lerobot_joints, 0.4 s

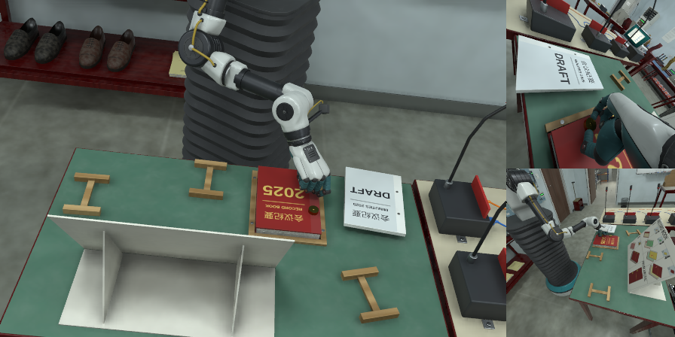R joints -4 28 95 13 -56 27, 425 -419 24, -1 1 -100, 94 -34 -1, 9, tips 17 29 106, 18 64 108, 6 44 64, -10 41 57, -22 40 52. Torso joints 430. Base. Camera 765 -1425 991, -34 67 -66, 84 53 11
{"j1.pos": -4.5, "j2.pos": 28.3, "j3.pos": 95.1, "j4.pos": 13.0, "j5.pos": -56.2, "j6.pos": 27.0, "grip.pos": 10, "thumb_x.pos": 17.5, "thumb_y.pos": 29.5, "thumb_z.pos": 106.3, "index_x.pos": 17.9, "index_y.pos": 63.8, "index_z.pos": 108.0, "middle_x.pos": 6.2, "middle_y.pos": 44.1, "middle_z.pos": 63.8, "ring_x.pos": -9.8, "ring_y.pos": 41.0, "ring_z.pos": 57.1, "little_x.pos": -21.6, "little_y.pos": 40.4, "little_z.pos": 52.0, "t1.pos": 429.9, "forward.pos": 0.0, "left.pos": 0.0, "turn_left.pos": 0.0}

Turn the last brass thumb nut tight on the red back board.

{"j1.pos": 6.1, "j2.pos": 13.9, "j3.pos": 84.9, "j4.pos": -21.1, "j5.pos": -78.6, "j6.pos": 73.2, "grip.pos": 0, "thumb_x.pos": 18.2, "thumb_y.pos": 34.5, "thumb_z.pos": 104.6, "index_x.pos": 18.6, "index_y.pos": 57.6, "index_z.pos": 105.4, "middle_x.pos": 6.3, "middle_y.pos": 44.4, "middle_z.pos": 63.8, "ring_x.pos": -10.7, "ring_y.pos": 42.6, "ring_z.pos": 55.5, "little_x.pos": -21.5, "little_y.pos": 41.4, "little_z.pos": 51.1, "t1.pos": 429.9, "forward.pos": 0.0, "left.pos": 0.0, "turn_left.pos": 0.0}
